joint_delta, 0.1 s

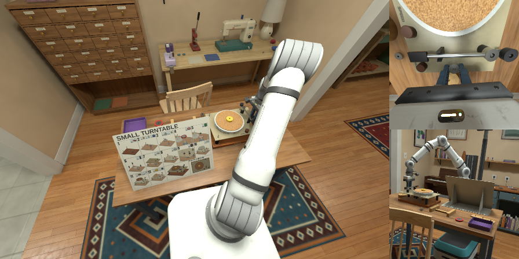R joints 35 41 94 0 44 -131, 534 -330 905, 0 0 -100, 99 11 0, 24. Torso joints 518. Base. Head -11 51. Camera -2 136 1546, 61 -11 -78, -18 -98 0

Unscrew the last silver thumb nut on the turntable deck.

R500500500500500500511 B500500500
